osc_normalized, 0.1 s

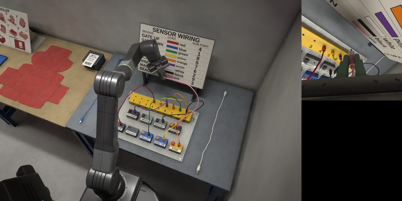R 690 -73 1037, 2 -29 -96, 67 -70 23, 13. Base. Camera -119 -367 2116, 49 24 -84, 34 -94 -6

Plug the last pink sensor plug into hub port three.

[-0.087, 0.142, -0.029, -0.105, 0.215, 0.076, 1.00, 0.000, 0.000, 0.000]
